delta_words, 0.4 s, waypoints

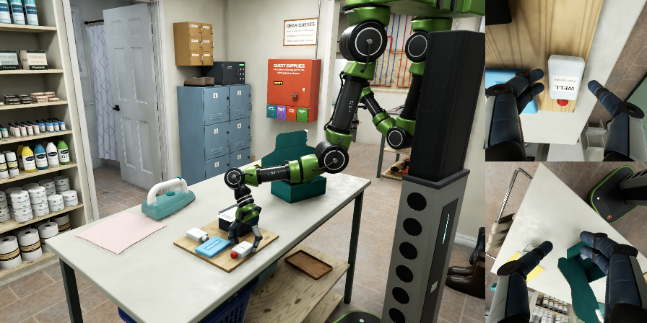R 569 345 1730, 0 100 0, 5 0 -100, 40, tips 0 -29 146, 12 28 146, -12 28 146. L 7 629 1034, -10 99 -12, 77 0 -63, 66, tips 0 42 145, 12 -41 147, -12 -41 147. Base. Camera 671, 0 29 96, 100 0 0

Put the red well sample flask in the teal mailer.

R right 0 close 1t500500500i500500500m500500500 L down 11 tipaway 0 open 1t500501501i500500500m500500500 B500500500
